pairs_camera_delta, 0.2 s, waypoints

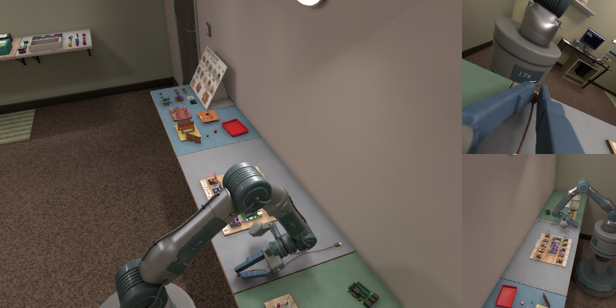R 28 402 1194, -87 49 3, -36 -69 63, 9. Base. Camera 1063, -3 -81 -58

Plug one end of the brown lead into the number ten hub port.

position x=-4 y=-39 z=-3 rotation rx=+3.5 ry=+5.3 rz=-6.7 grip=-3 | base forward=+0 left=-1 turn_left=+0.0
